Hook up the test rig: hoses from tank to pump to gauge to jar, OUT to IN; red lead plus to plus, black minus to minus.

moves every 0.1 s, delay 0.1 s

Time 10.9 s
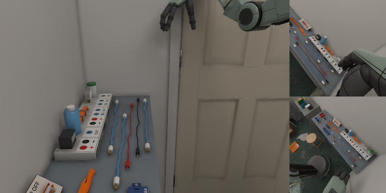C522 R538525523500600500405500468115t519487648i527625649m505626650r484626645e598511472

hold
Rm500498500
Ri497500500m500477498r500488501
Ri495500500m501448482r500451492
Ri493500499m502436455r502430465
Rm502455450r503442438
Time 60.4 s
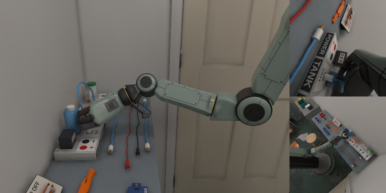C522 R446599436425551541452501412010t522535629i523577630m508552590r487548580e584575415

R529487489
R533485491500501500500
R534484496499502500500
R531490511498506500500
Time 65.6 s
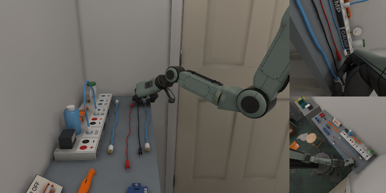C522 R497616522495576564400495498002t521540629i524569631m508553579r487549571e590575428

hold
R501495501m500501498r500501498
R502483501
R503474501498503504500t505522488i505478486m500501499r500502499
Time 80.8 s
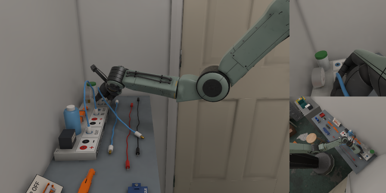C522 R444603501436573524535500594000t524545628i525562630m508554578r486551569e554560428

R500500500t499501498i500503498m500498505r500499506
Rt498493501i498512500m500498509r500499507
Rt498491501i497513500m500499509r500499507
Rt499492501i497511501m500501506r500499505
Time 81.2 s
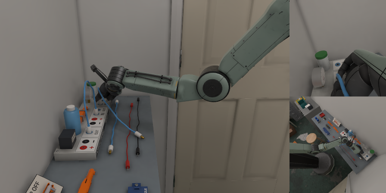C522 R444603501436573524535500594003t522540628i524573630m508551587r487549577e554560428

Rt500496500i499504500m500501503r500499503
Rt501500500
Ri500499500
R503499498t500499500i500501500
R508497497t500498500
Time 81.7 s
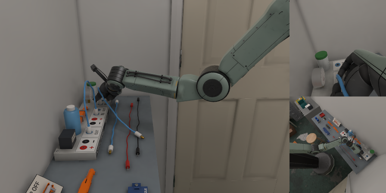C522 R445602501436573524535500594009t523537629i523577630m508552589r487548580e554560428

R515495495
R521493493
R524491493
R526488494
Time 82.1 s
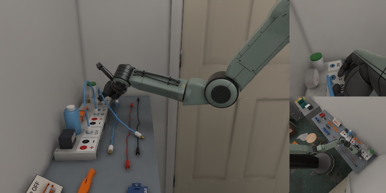C522 R453599498436573524535500594011t522535629i523578630m508552590r487548580e562566425

R524488495
R519491496500498500500
R515493496500496500500
R513494495500495500500
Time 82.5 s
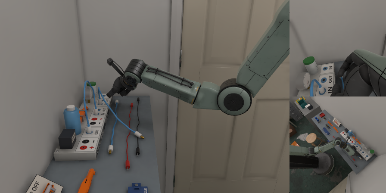C522 R462595496435573522533500595011t522535629i523578630m508552590r487548580e571570422

R512494494501493500500
R512495493501490500500
R513495491501487499500
R512496489501484499500
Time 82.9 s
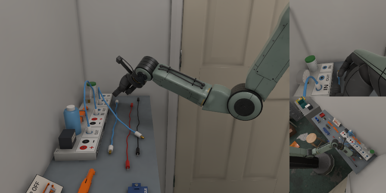C522 R468592492433573513518499598011t522535629i523578630m508552590r487548580e580574420

R511496489502482500500
R510496489502482500500
R509497489501484500500
R507498490501485500500
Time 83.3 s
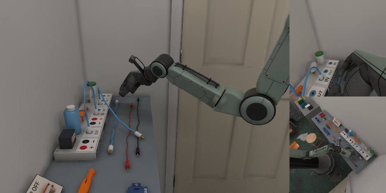C522 R472591486433574497492496600011t522535629i523578630m508552590r487548580e589576418

R506497491501485500500
R507498491501486500500
R507497492501486500500
R506498491501486500500
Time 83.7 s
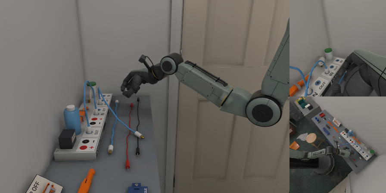C522 R475589482435574484470494595011t522535629i523578630m508552590r487548580e593577418

R506498491501486500500
R506499491501486500500
R505499491501485500500
R505500491501485499500
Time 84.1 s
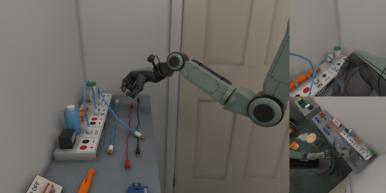C522 R478589477440575472450493586011t522535629i523578630m508552590r487548580e595577419

R505500491501486499500
R505501490501486500500
R504501493501489500500
R502500497
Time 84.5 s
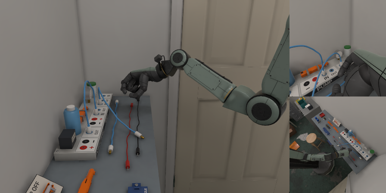C522 R480589473447576462434491575011t522535629i523578630m508552590r487548580e595577420

hold
hold
R502501496500494500500
R504502492501488500500
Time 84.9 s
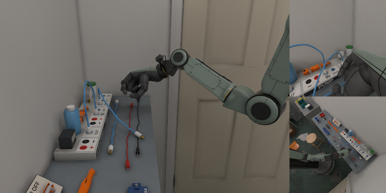C522 R481589472449576460431491572011t522535629i523578630m508552590r487548580e594577421

R504502491501486499500
R503503491501485499500
R503503490501485500500
R504504490501486500500
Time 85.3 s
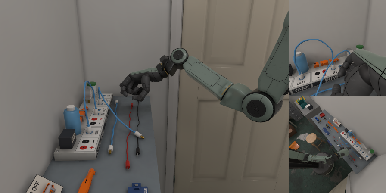C522 R483591467459577451417491554011t522535629i523578630m508552590r487548580e592576424

R504504490501486499500
R503505490501486499500
R502505490501486499500
R502505490501486499500
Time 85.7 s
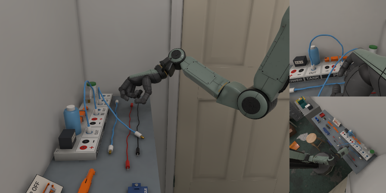C522 R485593462471579445407491535011t522535629i523578630m508552590r487548580e589575428

R503506490501486500500
R503507490501486500500
R502507490501486499500
R501507490501486499500
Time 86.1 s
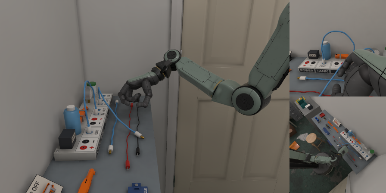C522 R486596457484580442401491514011t522535629i523578630m508552590r487548580e585573431

R501508490501486500500
R502509489501486500500
R502508489501486499500
R501508489501486499500
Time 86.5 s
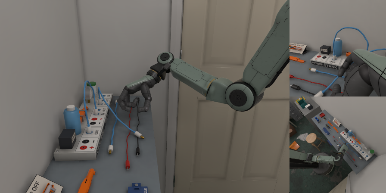C522 R488600453498581441401491492011t522535629i523578630m508552590r487548580e581571435

R501509489501486500500
R501509489501486500500
R501508489502486499500
R502508489502486499500
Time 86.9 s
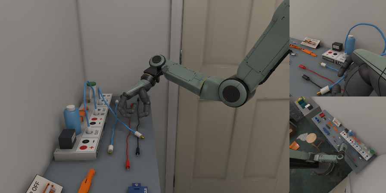C522 R489603448511582444405492470011t522535629i523578630m508552590r487548580e575568437

R502509489501486500500
R502509489501486500500
R501509489501486499500
R501508489501486499500
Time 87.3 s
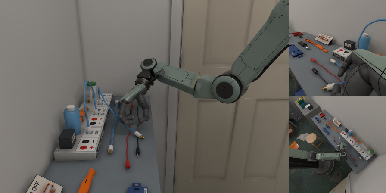C522 R490608443523583449413493450011t522535629i523578630m508552590r487548580e569565439

R501507490501488500500
R501505492501491500500
R501502496
hold
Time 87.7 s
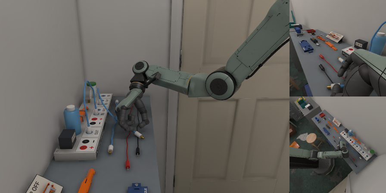C522 R491610440530583453421494439011t522535629i523578630m508552590r487548580e565563439

hold
R500500500500500500500
R499503500500498500500
R499506499500494499500
R499507499499491499500
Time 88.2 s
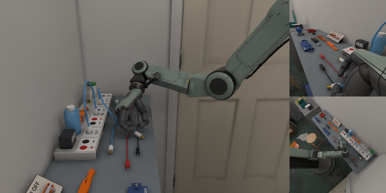C522 R491611440532583454423494437011t522535629i523578630m508552590r487548580e563562440

R498508499499490499500
R499509500500493499500
R499509500500497499500
R500509500
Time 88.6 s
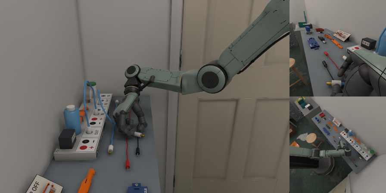C522 R491615440538582457431495428011t522535629i523578630m508552590r487548580e557557442

R500508500
R500505500
hold
R500503500
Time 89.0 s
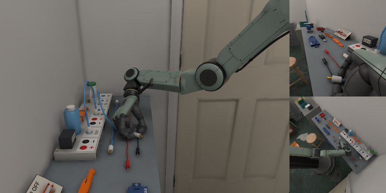C522 R491617439538582457431495428011t522535629i523578630m508552590r486548579e557557442

Rr500500501
Rt500503500i500497500
Rt500505500i501495500
hold
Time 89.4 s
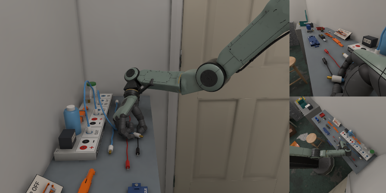C522 R491617439538582458431495428009t522536629i523577630m508552590r486548579e557557442

Ri501495500
Ri500495500
Rt500496500i499500500
Rt501506497i501492496m500500498r500500499
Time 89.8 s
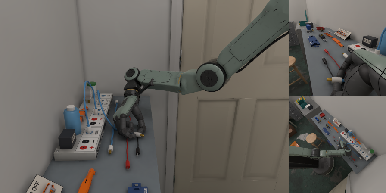C522 R491617439538582458431495428004t522539629i524572631m508552590r486548579e557557442

Rt502516492i503484491m500499496r500500497
Rt503523488i505479487r500500496
Ri504480489m500500496
Rt502522488m500500496r500500497
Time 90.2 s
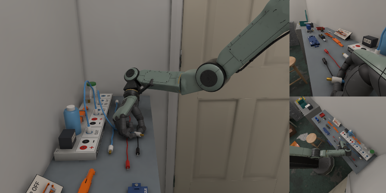C522 R490617439538582458431495428001t523540628i525568629m508552586r486549576e557557442

Rm500500496r500500497
Rt503523488i504481489m500500496r500501497
Ri504480488m500500496r500501497
hold
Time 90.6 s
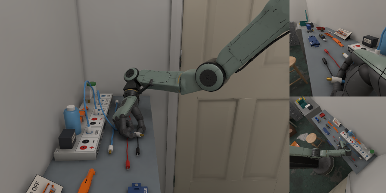C522 R490617439538582458431495428001t523540628i525568629m508552580r486550573e556557442

R501496500m500501497r500501497
R502485498500501500500
R502479496502503502500m500501498r500501497
R503480495505505505500
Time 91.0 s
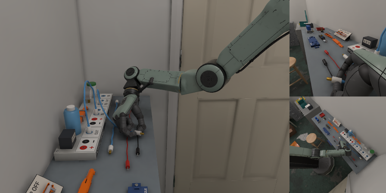C522 R491613439537583458430495428001t523540629i525568629m508553577r486551570e560560440

R503482494506506507500
R503483493506506508500
R502482493507507509500
R501481495508507510500
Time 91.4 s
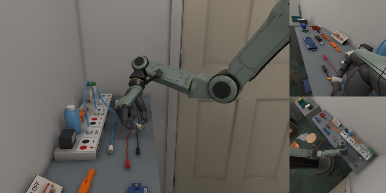C522 R491605437524590464425494435001t523540629i525568629m508553576r486551568e570568433

R497483500509507511500
R492488507509507512500
R489495514509507513500
R488501518510506513500
